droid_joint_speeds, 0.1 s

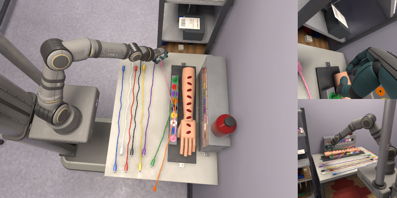R joints -67 30 -32 102 10 4 -6, 497 335 966, 29 -5 -96, 76 62 20, 6, tips 15 26 90, 15 53 92, 5 37 62. Torso joints 552. Base. Camera 483 -229 1901, -4 35 -94, 100 8 -1

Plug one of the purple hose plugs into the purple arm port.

[-0.02, 0.25, 0.21, 0.24, 0.88, -0.54, 0.96, 0.92, 0.000, 0.000, 0.000, 0.000, 0.000, 0.000, 0.000, 0.000, 0.000, 0.000, 0.000, 0.000, 0.00]
